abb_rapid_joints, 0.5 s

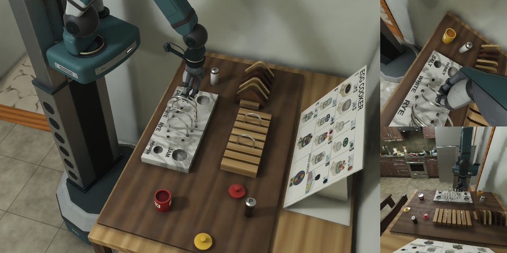R joints -15 22 121 36 -78, 437 67 120, 3 -60 -80, -4 80 -60, 0, tips 16 40 124, 21 52 125, 4 51 125. Torso joints 715. Base. Camera 1046 -739 1066, -40 55 -73, 81 59 0
MoveAbsJ [-14.5,22.2,121.5,36.3,-78.3], vmax, fine, tool0;
g_MoveTo 0.0;
Set_thumb [15.7,39.6,123.5];
Set_index [20.9,51.7,125.1];
Set_middle [3.8,51.0,125.5];
Set_torso [714.7];
Set_base [0.0,0.0,0.0];

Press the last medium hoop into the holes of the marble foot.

MoveAbsJ [-14.6,22.7,121.5,35.8,-78.3], vmax, fine, tool0;
g_MoveTo 0.5;
Set_thumb [15.7,40.1,124.0];
Set_index [20.8,50.5,124.7];
Set_middle [3.8,51.2,125.4];
Set_base [0.1,0.0,0.0];
